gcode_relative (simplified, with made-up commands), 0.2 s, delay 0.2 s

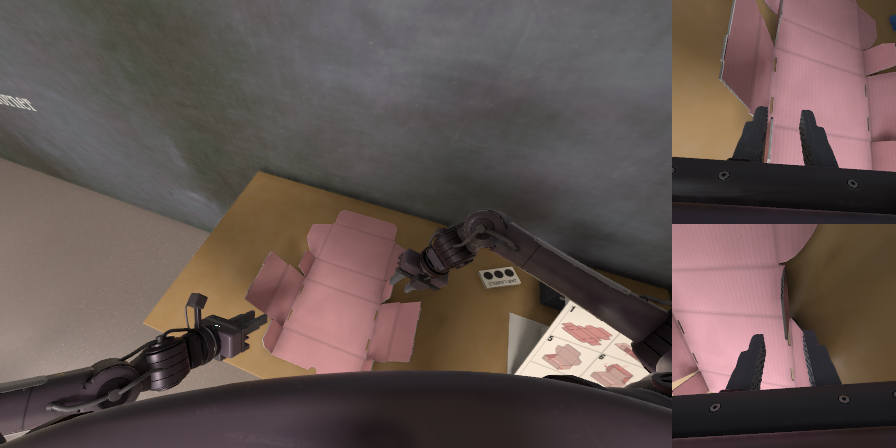R 396 -194 118, 5 33 -94, -39 -86 -32, 34. L 324 170 145, 52 -52 -68, -38 -85 35, 29. Base. Camera 125 -5 803, 57 -4 -82, -7 -100 0

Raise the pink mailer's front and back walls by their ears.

T1 G91 G1 X8.1 Y-0.6 Z-5.6 A2.0 B6.9 C2.9 S37.2
T2 G91 G1 X-18.5 Y5.7 Z-17.7 A-2.2 B-7.0 C2.6 S37.0
